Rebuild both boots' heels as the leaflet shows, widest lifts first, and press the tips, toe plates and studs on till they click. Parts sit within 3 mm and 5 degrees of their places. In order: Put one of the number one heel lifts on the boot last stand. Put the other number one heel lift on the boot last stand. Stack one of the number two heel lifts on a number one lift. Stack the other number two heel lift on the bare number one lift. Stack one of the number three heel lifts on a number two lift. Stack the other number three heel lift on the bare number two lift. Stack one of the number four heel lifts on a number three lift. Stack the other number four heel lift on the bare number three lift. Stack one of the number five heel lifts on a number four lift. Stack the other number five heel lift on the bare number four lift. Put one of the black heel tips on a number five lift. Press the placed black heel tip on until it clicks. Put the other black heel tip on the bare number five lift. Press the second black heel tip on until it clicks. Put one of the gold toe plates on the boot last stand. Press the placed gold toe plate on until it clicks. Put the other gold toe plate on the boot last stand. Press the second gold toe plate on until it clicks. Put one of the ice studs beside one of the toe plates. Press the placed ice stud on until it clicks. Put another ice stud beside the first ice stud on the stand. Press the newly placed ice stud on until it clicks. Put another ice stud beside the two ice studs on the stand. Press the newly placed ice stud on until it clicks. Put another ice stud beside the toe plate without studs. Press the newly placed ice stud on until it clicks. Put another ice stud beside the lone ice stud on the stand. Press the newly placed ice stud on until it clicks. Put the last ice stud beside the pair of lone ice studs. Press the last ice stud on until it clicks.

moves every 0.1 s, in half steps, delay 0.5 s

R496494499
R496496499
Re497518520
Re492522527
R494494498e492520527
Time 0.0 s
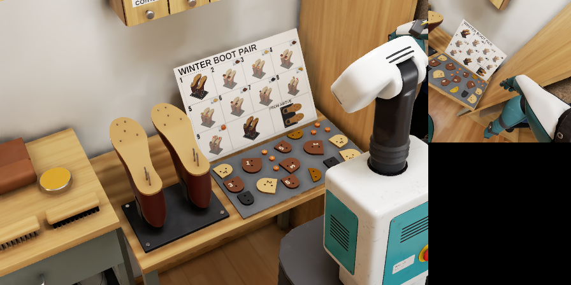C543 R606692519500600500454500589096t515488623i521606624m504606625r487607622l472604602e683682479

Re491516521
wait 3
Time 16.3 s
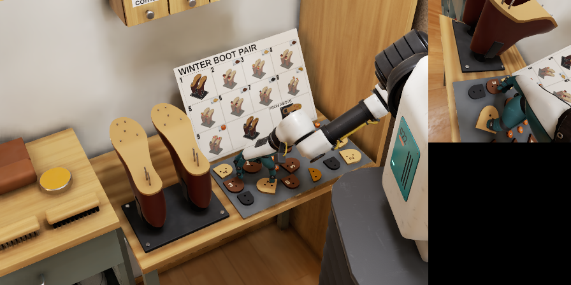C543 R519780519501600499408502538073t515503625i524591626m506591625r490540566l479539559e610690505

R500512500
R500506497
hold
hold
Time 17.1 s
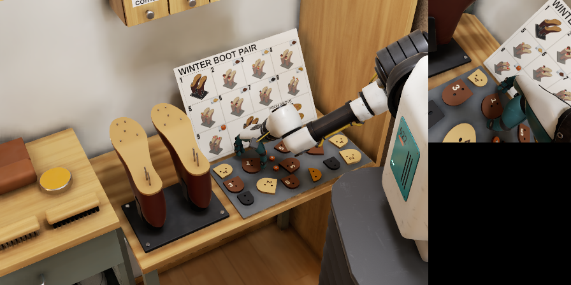C543 R517783536500600500429500570073t515503625i524591626m506591625r490540566l479539559e603695504

R533468503500556500500
R539474506500552500500
R529486502501540498500
R513498500501526498500
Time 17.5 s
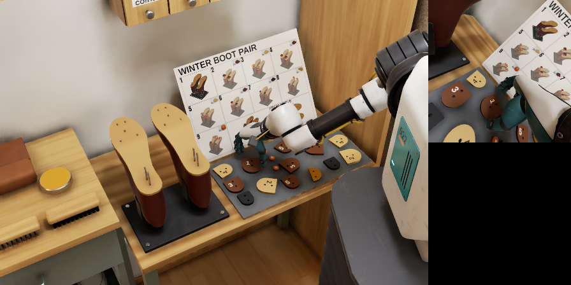C543 R517780537500600500431500572073t515503625i524591626m506591625r490540566l479539559e603692506

R501502498500514500500
hold
hold
hold
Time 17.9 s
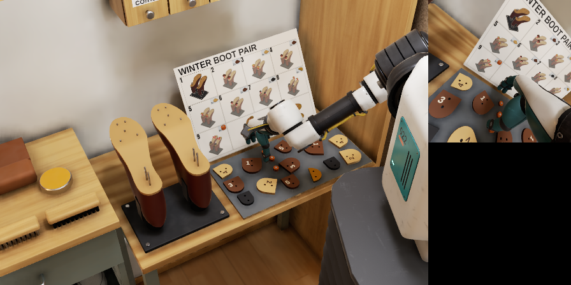C543 R523774537500600500460500592073t515503625i524591626m506591625r490540566l479539559e605687509

R489480488
R476460478
R457434461
R443420447
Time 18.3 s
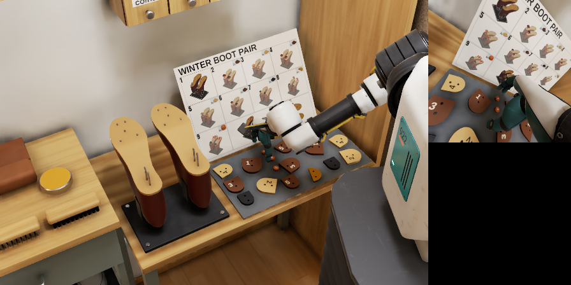C543 R525774538500600500472500596073t515503625i524591626m506591625r490540566l479539559e605689508

R432410435501498498500
R428410430500494497500
R427412424498482499500
R426414423498468499500
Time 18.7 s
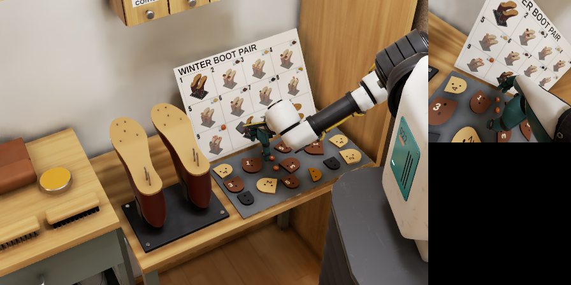C543 R523770536500600500471500596073t515503625i524591626m506591625r490540566l479539559e604688510

R427412424500454500500
R429408425500444500500
R434406429500440500500
R435404430500442500500
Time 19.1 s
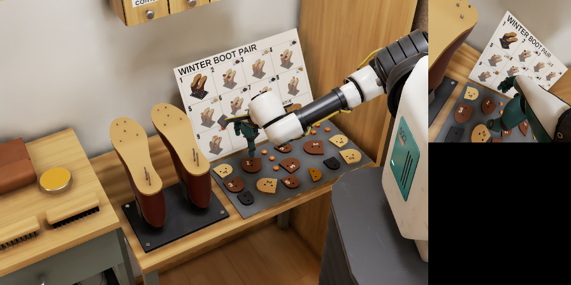C543 R509752522500600501469500595073t515503625i524591626m506591625r490540566l479539559e595692509

R442414435500452500500
R448426443500462500500
R461448459500474500500
R474468472500484500500
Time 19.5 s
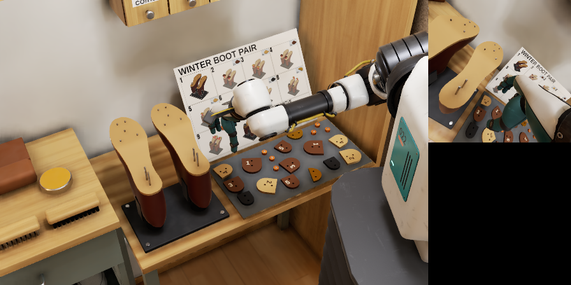C543 R497737509500600500444500583073t515503625i524591626m506591625r490540566l479539559e589695507

R488486486500492500500
hold
hold
hold
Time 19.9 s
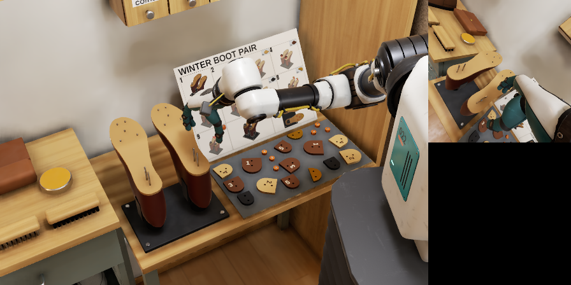C543 R484718496500600501418500557073t515503625i524591626m506591625r490540566l479539559e575700503

R498498496
hold
hold
R506502502500506500500t500503500i500499500m500498500
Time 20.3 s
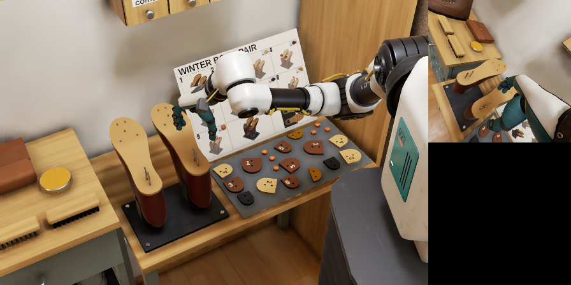C543 R482715494501600501415500553073t515503625i524591626m506591625r490540566l479539559e573702501

R514512508500512500500t500515500i499493500m500492499r500501498l500500499
R527534521500522500500t500505500i500498500m500497500r500501500l501500500
R538556530500530500500t501518499i499490500m500491499r500500498l500500498
R549576541500540500500t500494500i500501500m500502501r500500502l500500501
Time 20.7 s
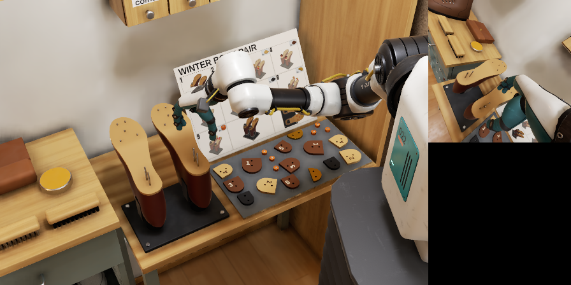C543 R482716494500600501415500553073t515503625i524591626m506591625r490540566l479539559e573702501

R554588548500548500500l500500501
R553596555500552500500t499489500r500500502
R551596558500550500500m500502500
R548598564501550498500
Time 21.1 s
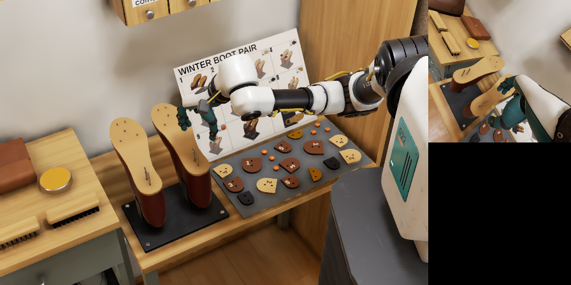C543 R485720497501600500421500562060t515511625i523587626m506586625r490541565l479539559e579700503

R545594569503548500500
R543592571502544501500
R546590570502540501500
R552590567501536498500
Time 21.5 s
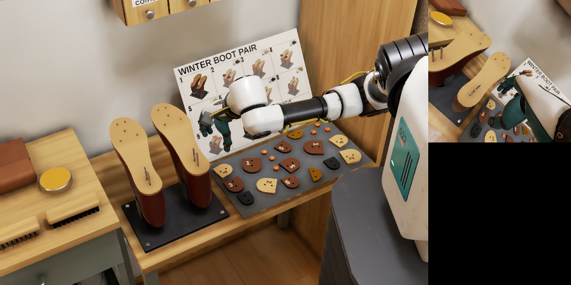C543 R495736506500600500442500581065t515507625i523587626m506587626r490540566l479539560e587701502

R554590561501532498500
R548580549500528500500
R538566536502520501500
R521548519502512501500
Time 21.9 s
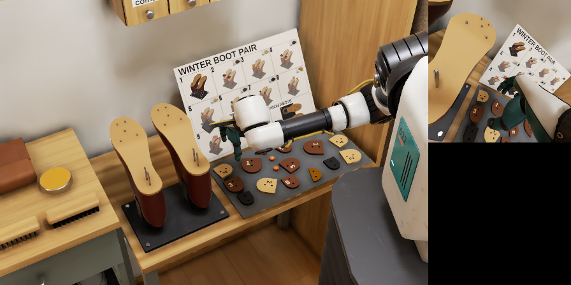C543 R504756520500600500471500596067t515506625i523587626m506588626r490540566l479539560e592703499

R509536507
R500520500
hold
R498500499
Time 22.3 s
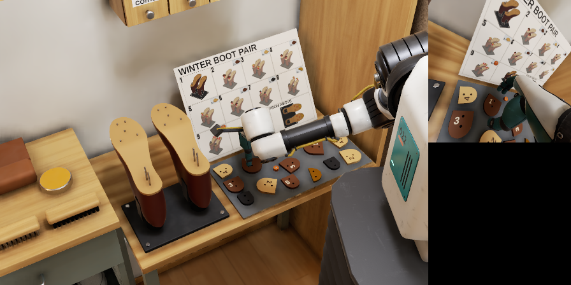C543 R515776534500600500496501600067t515506625i523587626m506588626r490540566l479539560e593706495

R501498498
hold
hold
hold
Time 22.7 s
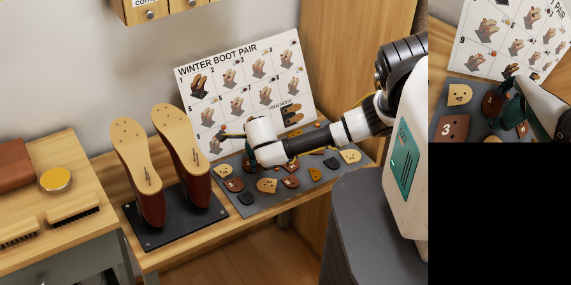C543 R517783536500600500500500600067t515506625i523587626m506588626r490540566l479539560e592708493

R498504496
R498510496
R498516496
R498518499
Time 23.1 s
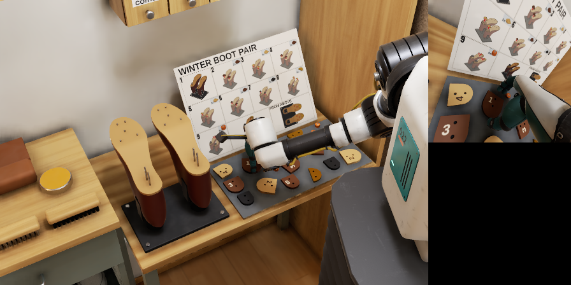C543 R517783536500600500499500600067t515506625i523587626m506588626r490540566l479539560e592708493

R498514499
R498508499
R500502497
R500500497
hold
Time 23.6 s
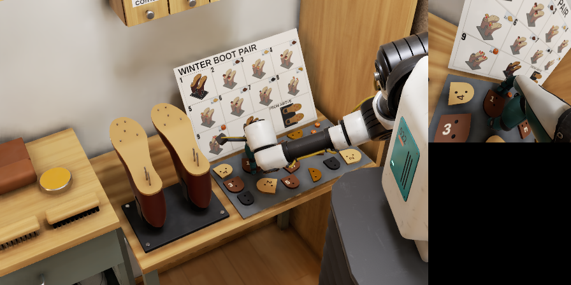C543 R517786536500600500499500600067t515506625i523587626m506588626r490540566l479539560e591710490

hold
Rt500502500m500499500
Rt500506500i500497500m500497500r500500498l500500498
Rr500500497
